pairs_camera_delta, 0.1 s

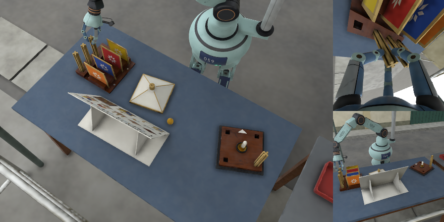R -386 -367 1581, -24 72 65, -49 48 -72, 20, tips 0 -20 146, 17 7 149, -14 7 148. Base. Camera 1404, 0 -45 -89

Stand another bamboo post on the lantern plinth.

position x=+0 y=+0 z=+1 grip=-15 thumb thumb_x=+0 thumb_y=+6 thumb_z=-2 index index_x=-10 index_y=-4 index_z=-4 middle middle_x=+16 middle_y=-4 middle_z=-8 | base forward=+0 left=+0 turn_left=+0.0
